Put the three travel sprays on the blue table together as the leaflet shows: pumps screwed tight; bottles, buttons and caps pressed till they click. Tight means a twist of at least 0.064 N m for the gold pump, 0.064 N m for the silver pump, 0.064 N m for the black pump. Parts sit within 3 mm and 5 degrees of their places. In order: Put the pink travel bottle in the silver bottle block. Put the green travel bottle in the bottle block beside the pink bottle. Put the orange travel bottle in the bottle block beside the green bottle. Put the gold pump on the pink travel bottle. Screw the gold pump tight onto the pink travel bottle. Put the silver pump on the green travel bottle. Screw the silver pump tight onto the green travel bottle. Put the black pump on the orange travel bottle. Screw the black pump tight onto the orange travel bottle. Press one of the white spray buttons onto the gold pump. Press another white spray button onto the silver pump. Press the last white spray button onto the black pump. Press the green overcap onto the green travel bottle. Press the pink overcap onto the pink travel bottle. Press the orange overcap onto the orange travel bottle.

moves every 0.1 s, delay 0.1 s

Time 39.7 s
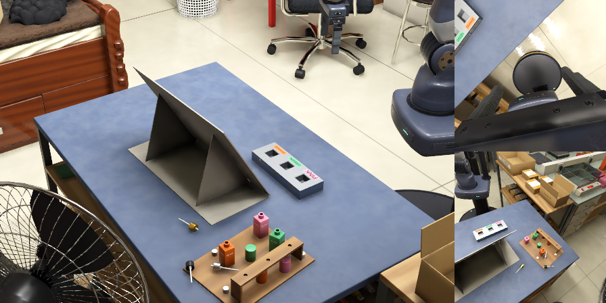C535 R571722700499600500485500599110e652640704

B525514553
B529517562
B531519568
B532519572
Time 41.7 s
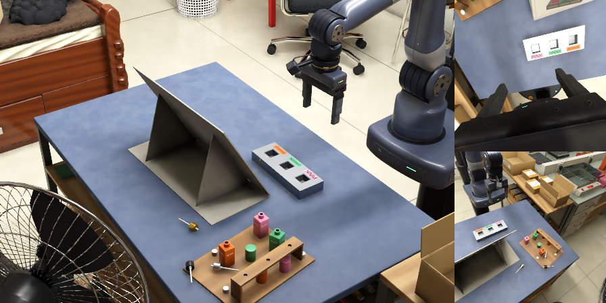C535 R554729614500600500440500580086e622641660

R472526468499501500463
R472526468
R472525468
R473525468500501501500
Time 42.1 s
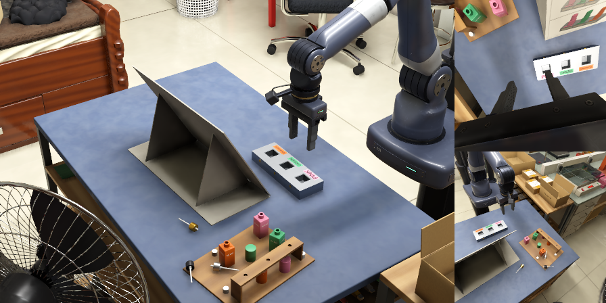C535 R542741600500600500441500581050e605647647

R473526467
R472526467499501500500
R472526468499501500500
R473525468
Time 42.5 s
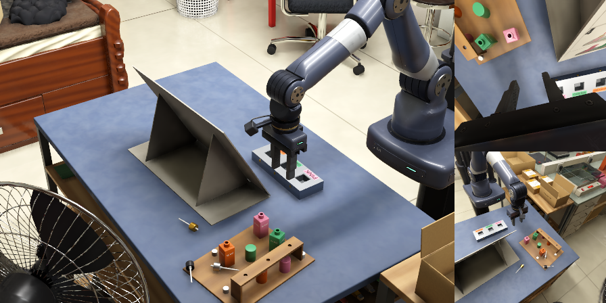C535 R529752585501600500442500581044e591658634

R474524469
R477521474499501501500
R483515481
R491507490
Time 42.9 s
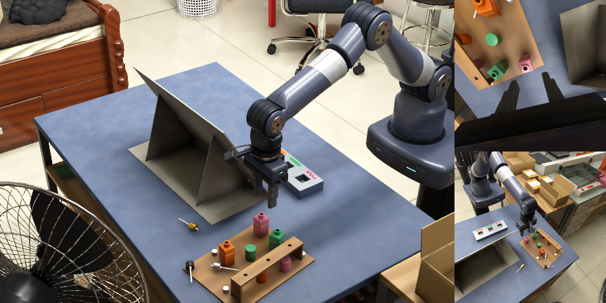C535 R518762573500600500443500582044e580672624

hold
R500499501500500500500
hold
hold
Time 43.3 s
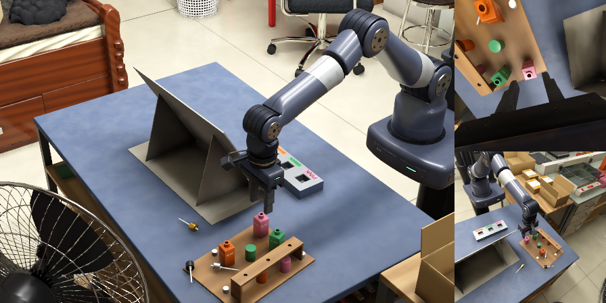C535 R517764571500600500443500582044e578676622

hold
hold
R501498501
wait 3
R500510500
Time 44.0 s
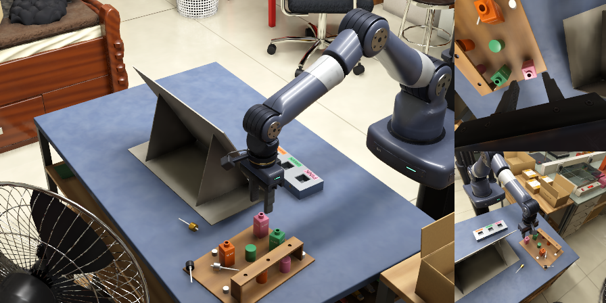C535 R517763571500600500443500582044e578676622

R500521499500501500500
R501524499
R501521501
R501518501
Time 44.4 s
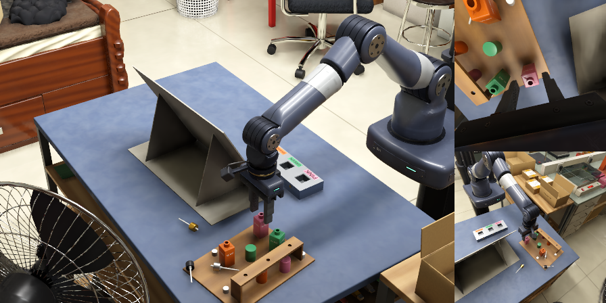C535 R517772571500600500444500583044e576679620

R500515501
R500508501
hold
hold
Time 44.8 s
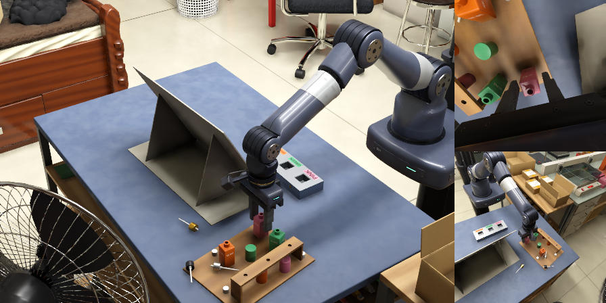C535 R517777571500600500444500583044e575681619

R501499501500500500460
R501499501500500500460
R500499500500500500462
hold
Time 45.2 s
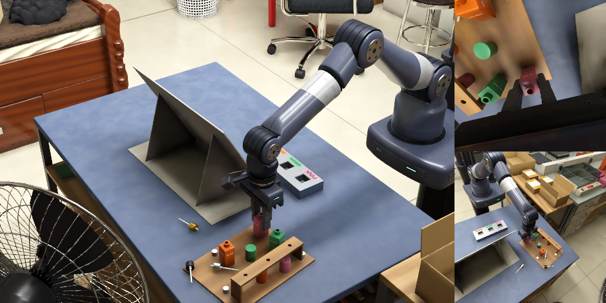C535 R517777571500600500444500583028e575681619

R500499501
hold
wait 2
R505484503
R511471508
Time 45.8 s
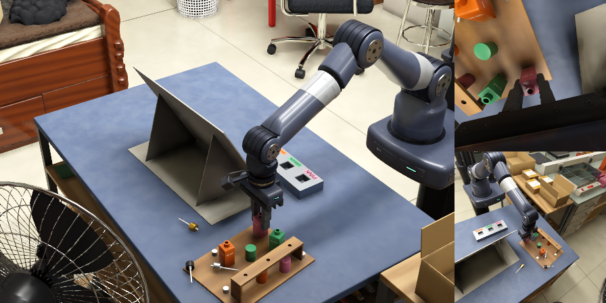C535 R517777571501600501444500583027e575682619

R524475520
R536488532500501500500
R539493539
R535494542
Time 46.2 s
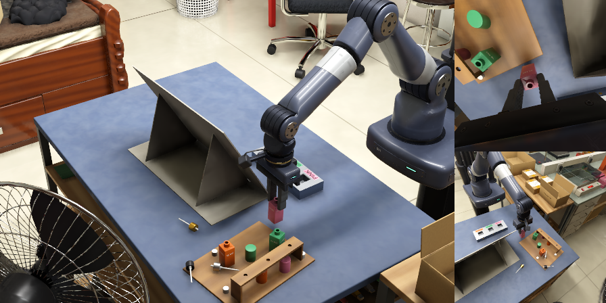C535 R529768581500600500444500583028e583668626

R531494546500501499500
R528493549
R523493552
R517494551501501500500
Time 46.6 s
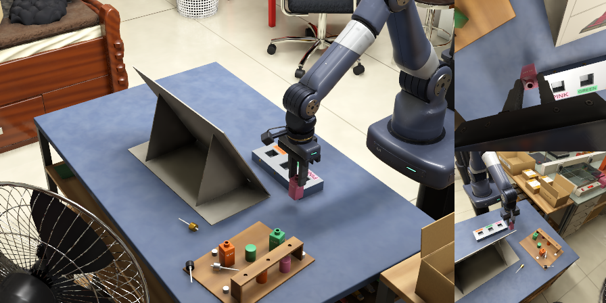C535 R542766601500600499445501584027e594655638

R512495544
R508496535
R504498520
R501499507
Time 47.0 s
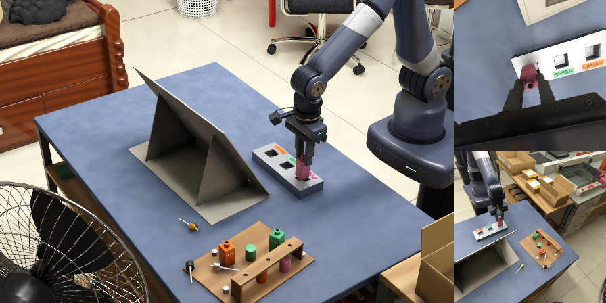C535 R547764618500600500446500584027e600649648

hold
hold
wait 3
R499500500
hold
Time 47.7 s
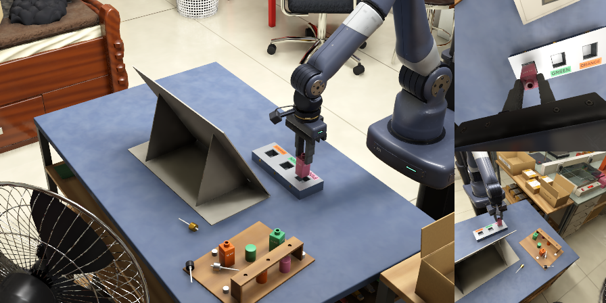C535 R547764619500600500446500584027e601648649

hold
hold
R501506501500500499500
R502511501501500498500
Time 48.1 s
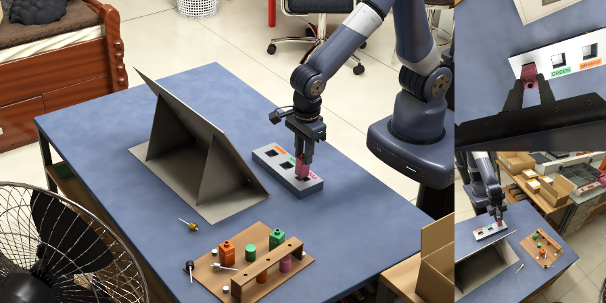C535 R547764619500600500446500584027e600648649

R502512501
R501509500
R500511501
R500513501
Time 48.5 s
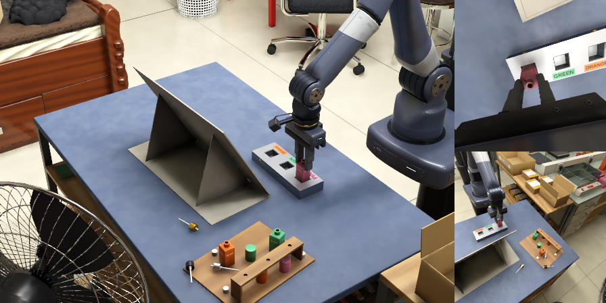C535 R547770619502600501446500584027e597650647

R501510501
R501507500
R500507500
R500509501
